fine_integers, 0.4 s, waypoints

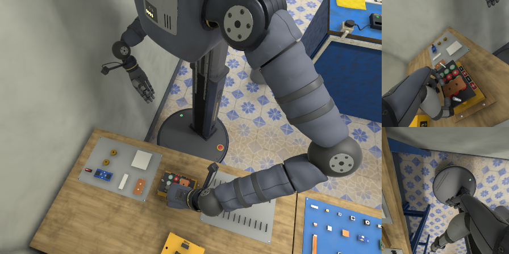R 175 -112 71, 9 92 -37, -8 -36 -93, 96, tips 15 -12 123, 21 106 124, 4 106 125, -13 107 122, -28 104 102. L 379 289 65, 0 0 -100, -43 90 0, 18, tips 17 -23 107, 17 -69 107, 6 -44 69, -10 -41 61, -21 -40 55. Base. Camera 424 392 847, -31 -30 -90, -68 73 -1
17459,-11236,7082,-19447,1429,-337,9600,1495,-1202,12307,2111,10565,12424,395,10633,12532,-1255,10668,12163,-2814,10436,10223,37911,28926,6463,6965,-30625,14,1826,1673,-2311,10662,1748,-6890,10721,639,-4384,6865,-989,-4112,6106,-2130,-4018,5539,0,0,0

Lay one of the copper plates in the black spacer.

17450,-11220,7084,-19448,1438,-320,9600,1492,-1200,12307,2112,10562,12425,393,10631,12533,-1256,10666,12164,-2815,10434,10224,37960,28848,6752,7093,-30592,4,2018,1670,-2165,10671,1736,-7117,10741,637,-4385,6952,-1003,-4040,6159,-2097,-4016,5536,18,5,12
